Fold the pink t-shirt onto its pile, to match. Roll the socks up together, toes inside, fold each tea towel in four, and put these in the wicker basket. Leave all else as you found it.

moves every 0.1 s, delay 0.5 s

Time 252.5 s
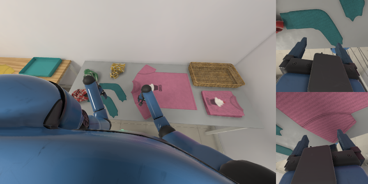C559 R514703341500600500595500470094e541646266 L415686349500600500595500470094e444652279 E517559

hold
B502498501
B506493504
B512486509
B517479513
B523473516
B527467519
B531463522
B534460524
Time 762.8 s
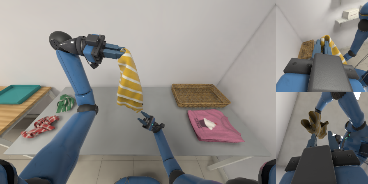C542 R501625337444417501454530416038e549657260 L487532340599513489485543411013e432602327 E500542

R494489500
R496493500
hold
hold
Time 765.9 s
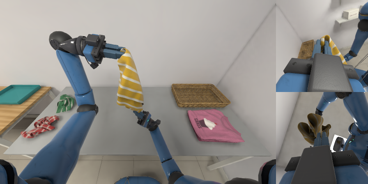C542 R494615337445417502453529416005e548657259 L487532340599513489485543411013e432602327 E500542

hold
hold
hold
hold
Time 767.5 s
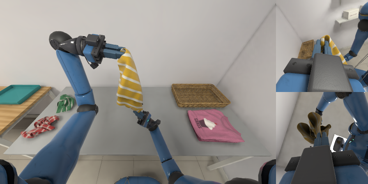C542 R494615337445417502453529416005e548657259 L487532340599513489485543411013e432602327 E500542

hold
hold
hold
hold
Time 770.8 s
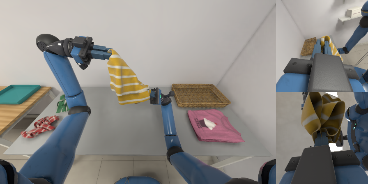C542 R509578343430436467494551414002e551647289 L472535345599513496491542410013e421603324 E500542

R508468499500499486500 L491519504
R507468498499502484500 L492522505500499500500
R507468498498503483500 L493524505500498500500
R506469497498503483500 L495526505
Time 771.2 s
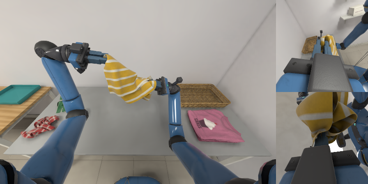C542 R514564344422452460510553416002e556638301 L467541347599513499493542410013e418608321 E500542

R504470497498504484500 L496526504500499500500
R502471497498505485500 L498524504500499500500
R500473497497507486500 L500523504
R500473497495510488500 L503523504
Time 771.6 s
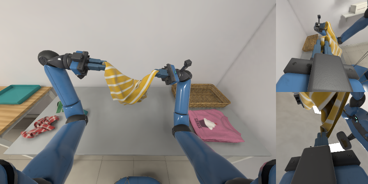C542 R517550343412471462521548415002e562626312 L463551349599512501496542410013e417616316 E500542

R500473496495511488500 L505523503
R500474495495511488500 L507522503
R500478496496510490500 L508519502
R500483496496509492500 L508516502
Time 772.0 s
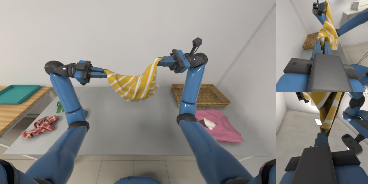C542 R518536342404494472524538411002e567612321 L462563352599512503497543410013e419623311 E500542

R500488497497506494500 L506511502
R500492498498504496500 L504507501
R500496499499502498500 L502503500
hold
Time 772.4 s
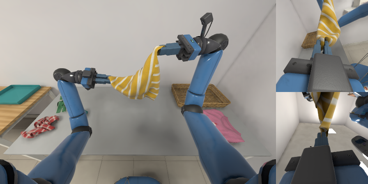C542 R518526340401508487515528405002e571599327 L465573353599512502497543410013e422629307 E500542

hold
hold
hold
hold
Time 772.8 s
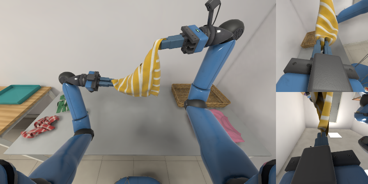C542 R518523340401513492511525404002e573593328 L467575353599512503497543410013e424631306 E500542

hold
hold
hold
R500499499
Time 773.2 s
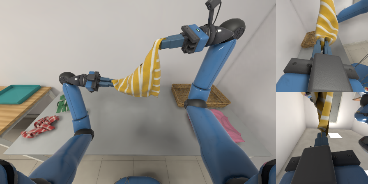C542 R518523340401513492511525404002e573593328 L467575353599513503497543410013e424631306 E500542

hold
hold
L500499499500500500523
hold
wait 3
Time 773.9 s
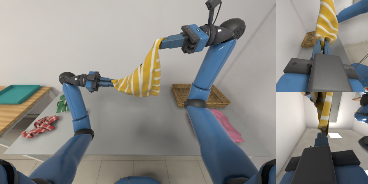C542 R518523340401513492511525404002e573593328 L467575353599512503497542410013e424631306 E500542

hold
hold
hold
L499500500
L498500500
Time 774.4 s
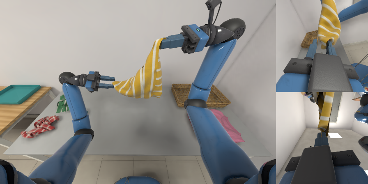C542 R518523340401513492511525404002e573593328 L467575353599512503497542410036e424631306 E500542

L496499499
L493499499
L491499499
L488498499
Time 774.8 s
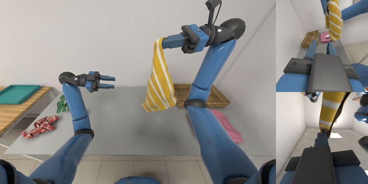C542 R518523340401513492511525404002e573593328 L467575353599512503497542410036e424631306 E500542

L485497499
L484497499
L485498499
L489499500
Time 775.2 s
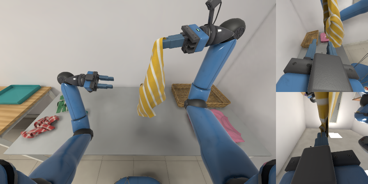C542 R518523340401513492511525404002e573593328 L463575353599512503497542410036e422631305 E500542

L494499500
L498499499
hold
hold
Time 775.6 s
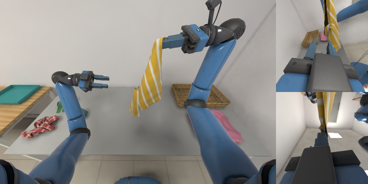C542 R518523340401513492511525404002e573593328 L458574353599512503497542410036e418629306 E500542

L500500500
hold
hold
hold
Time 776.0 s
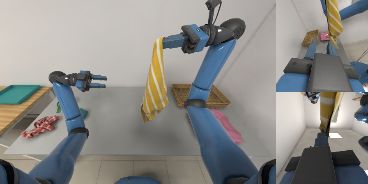C542 R518523340401513492511525404002e573593328 L456574353599512503497543410036e417629306 E500542

hold
hold
hold
hold
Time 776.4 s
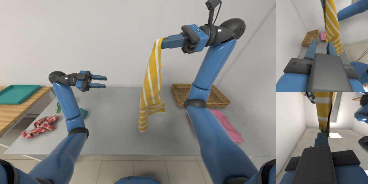C542 R518523340401513492511525404002e573593328 L456574353599512503497542410036e417629306 E500542

hold
hold
hold
hold
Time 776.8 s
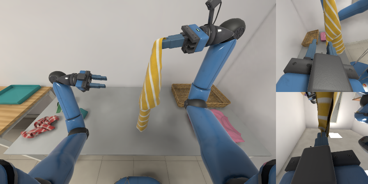C542 R518523340401513492511525404002e573593328 L456574353599512503497542410036e417629306 E500542

hold
hold
hold
hold
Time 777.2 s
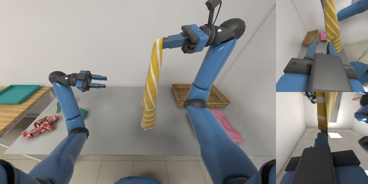C542 R518523340401513492511525404002e573593328 L456574353599512503497542410036e417629306 E500542

hold
hold
hold
hold
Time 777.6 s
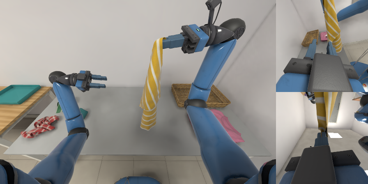C542 R518523340401513492511525404002e573593328 L456574353599512503497542410036e417629306 E500542

hold
hold
hold
hold
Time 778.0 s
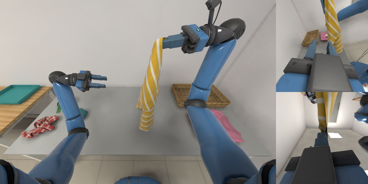C542 R518523340401513492511525404002e573593328 L456574353599512503497542410036e417629306 E500542

hold
hold
hold
hold
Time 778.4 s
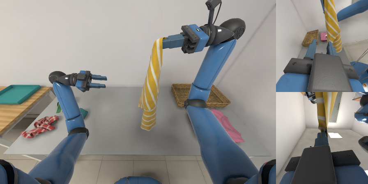C542 R518523340401513492511525404002e573593328 L456574353599512503497542410036e417629306 E500542

hold
hold
hold
hold
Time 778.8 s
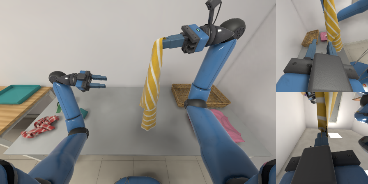C542 R518523340401513492511525404002e573593328 L456574353599512503497542410036e417629306 E500542

hold
hold
hold
hold
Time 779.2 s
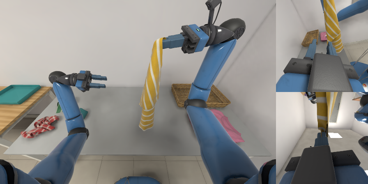C542 R518523340401513492511525404002e573593328 L456574353599512503497542410036e417629306 E500542

hold
hold
hold
hold
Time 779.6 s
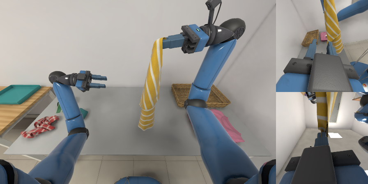C542 R518523340401513492511525404002e573593328 L456574353599512503497542410036e417629306 E500542

hold
hold
hold
hold
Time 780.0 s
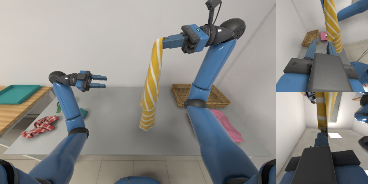C542 R518523340401513492511525404002e573593328 L456574353599512503497542410036e417629306 E500542

hold
hold
hold
hold
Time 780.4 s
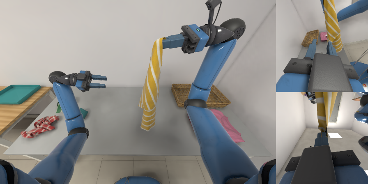C542 R518523340401513492511525404002e573593328 L456574353599512503497542410036e417629306 E500542

hold
hold
hold
hold
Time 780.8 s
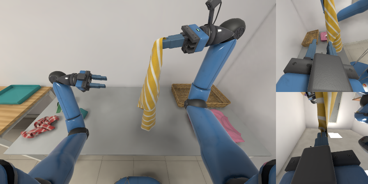C542 R518523340401513492511525404002e573593328 L456574353599512503497542410036e417629306 E500542

hold
hold
hold
hold
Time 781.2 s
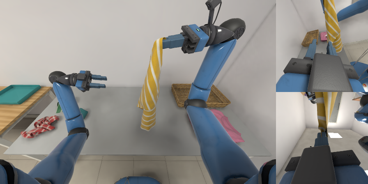C542 R518523340401513492511525404002e573593328 L456574353599512503497542410036e417629306 E500542

hold
hold
hold
hold
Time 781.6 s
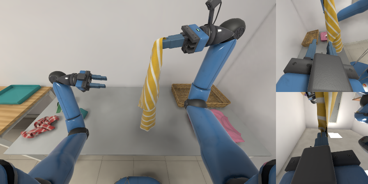C542 R518523340401513492511525404002e573593328 L456574353599512503497542410036e417629306 E500542

hold
hold
hold
hold
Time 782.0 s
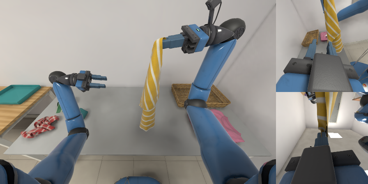C542 R518523340401513492511525404002e573593328 L456574353599512503497542410036e417629306 E500542

hold
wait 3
R500500500502500500500 L500500500498500500500
R500500500504499500500 L501501500495500500500
R500499500505499500500 L502501500491500499500
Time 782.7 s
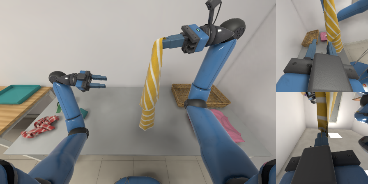C542 R518523340401513492511525404002e573593328 L456574353599512503497542410036e417629306 E500542

R500499499507499500500 L503502500488499498500
R500500499510499501500 L503503500486499498500
R500500499512498501500 L504504500483500499500
R500500500512498501500 L504504500482500498500
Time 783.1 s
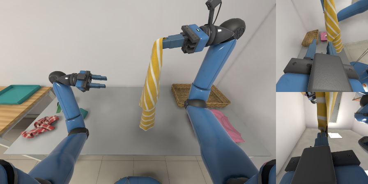C542 R518523340401514492512528405002e573593328 L456574353599513502497539408036e418629306 E500542

R500499500512498501500 L504504500482500498500
R500500500512499501500 L504503500482500498500
R500500499512499501500 L504503500483500498500
R500499499512498502500 L504504500483500498500
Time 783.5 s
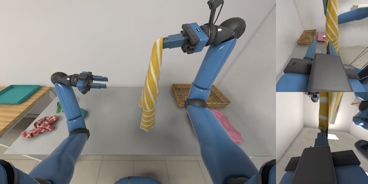C542 R518523340401514492513539409002e573593328 L457575353599511501499522402036e419630305 E500542

R500499499513498502500 L504504500482499498500
R500500500513498501500 L504503500482499498500
R500500500512498501500 L504503500482500498500
R500499500512498501500 L504504500482500498500
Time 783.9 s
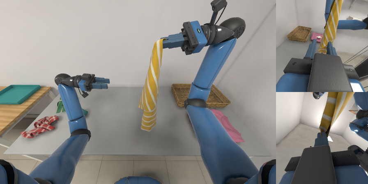C542 R518523340401514492514555418002e573593328 L459577353600508498499494400036e421632304 E500542

R500499499512499501500 L504504500482500499500
R500499499512499501500 L504504500483501499500
R500500499512498501500 L504504500483501499500
R500500500512498501500 L504504500482501499500
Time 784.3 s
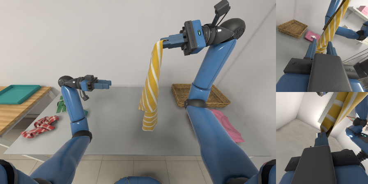C542 R518523340401514492516570431002e572593328 L461579354600504498499468405036e422633303 E500542

R500500500512499501500 L504504500482501498500
R500500500512499501500 L503504500482501498500
R500499499512498501500 L503504500482502499500
R500499499512498501500 L504503500483502499500
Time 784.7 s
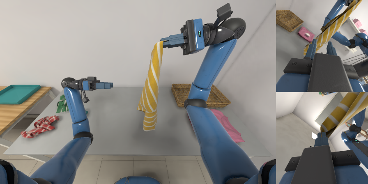C542 R518523340401514492516582445002e573593328 L462581354600501496497443418036e424635302 E500542

R500499500512498501500 L504503500483501499500
R500500500512498501500 L504504500482501499500
R500500499512499501500 L504504500482501499500
R500500499513499501500 L504504500482501499500
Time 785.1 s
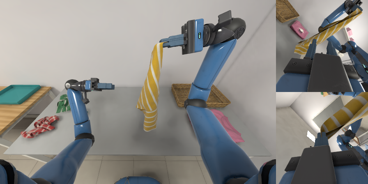C542 R518523340401514492516592464002e573593328 L464583354600498494494421439036e425636300 E500542

R500499500513498501500 L504504500482501499500
R500499500512498501500 L504504500482502499500
R500500499512498501500 L504504499482503499500
R500500499512498502500 L504505499482503500500
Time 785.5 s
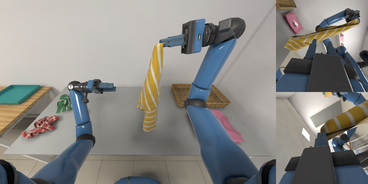C542 R518523340401514492515597479002e573593328 L466584354600495493493409460036e427638299 E500542

R500499500512498502500 L504505500482502500500
R500499500512499501500 L504504500483502499500
R500500499512499501500 L504504499483503499500
R500500499512498501500 L504504499482503500500
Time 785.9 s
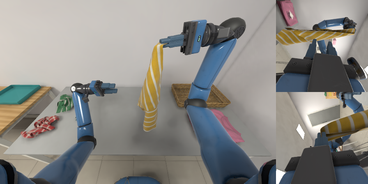C542 R518523340401514492514599498002e573593328 L468586354599492492491401487036e428639297 E500542

R500499500512498501500 L504504500482502500500
R500499500512499501500 L503504500482502499500
R500500500512499501500 L503504500482503499500
R500500499512498501500 L504504500483503500500
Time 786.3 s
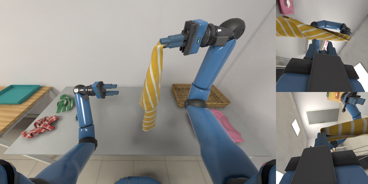C542 R518523340401514493512597519002e573593328 L470589354599488491490402518036e430641296 E500542

R500499499512498501500 L504504499483503500500
R500499500512498501500 L504505499482503499500
R500500500511499501500 L504504499484503499500
R500500499507499501500 L502502500490502500500
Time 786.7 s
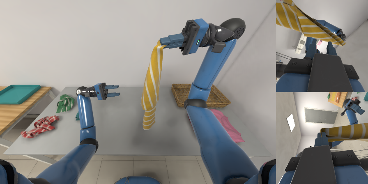C542 R518523340401514493510592537002e573593328 L471591354598485491491411545036e431642294 E500542

hold
hold
hold
hold
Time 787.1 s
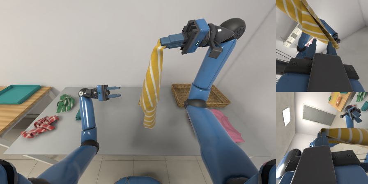C542 R518523340401514492508585551002e573593328 L473593354598482491493424565036e432644293 E500542

hold
hold
R500499500505500500500 L502502499493501500500
R500499500510499500500 L504504499486502500500
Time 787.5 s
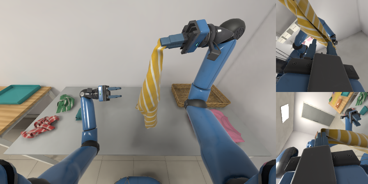C542 R518523340401513492507583555002e573593328 L473593354598482490494428569036e432643293 E500542

R500500499512498501500 L504504499483503500500
R500500499512498501500 L504504499482504500500
R500500499512498501500 L504505499482504500500
R500499500512498501500 L504505499483504500500
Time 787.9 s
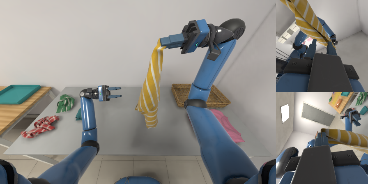C542 R518523340401513492507583556002e573593328 L473593354598482490494429570036e432644292 E500542

R500499500512499501500 L504505499483504500500
R500499499512499501500 L504505499482504500500
R500500499512498501500 L504505499482504500500
R500500500512498501500 L504504499483503499500
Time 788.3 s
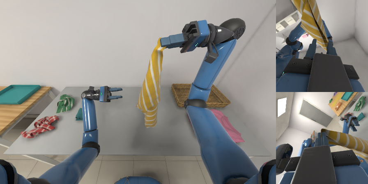C542 R518523340401514492504570571002e573593328 L475595354597479491498452588036e434645291 E500542

R500500500511499501500 L503504500485503499500
R500499499509499501500 L502504499488503500500
R500499499506499501500 L502502499491502500500
R500500500504499500500 L501501499494501500500
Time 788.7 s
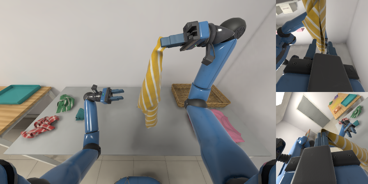C542 R518523340401514493502558582002e573593328 L477597354597477490504474597036e435646289 E500542

R500500500502500500500 L501501500497501500500
L500500500
hold
hold
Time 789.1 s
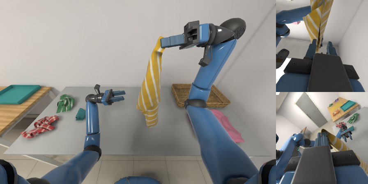C542 R518523340401514492499545589002e573593328 L478599353596475491508495600036e436647287 E500542

hold
hold
hold
hold
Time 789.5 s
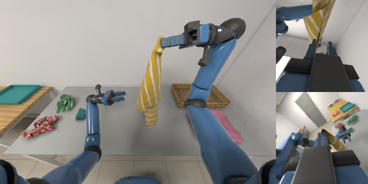C542 R518523340401514493499543590002e573593328 L478599354596474491509499600036e436647287 E500542

hold
hold
hold
hold
